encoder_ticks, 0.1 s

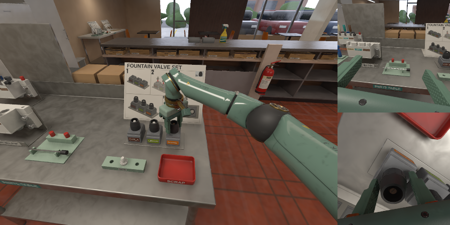R joints 87 12 -76 62 -145 119 155, 586 -88 83, 0 -1 -100, -54 84 -1, 54. L joints -26 12 89 140 -94 79 -69, 243 478 248, 99 -9 -7, -11 -97 -22, 110. Torso joints 334. Base. Head -7 36. Camera 154 -11 485, 80 -10 -59, -13 -99 0
3043,2184,1185,2748,399,3404,3807,54,1756,2187,3063,3640,979,2951,1262,110,334,0,0,2048,1965,2462

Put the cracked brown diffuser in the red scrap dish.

3044,2183,1184,2745,400,3404,3806,14,1756,2187,3063,3640,980,2952,1261,110,334,0,0,2048,1965,2462
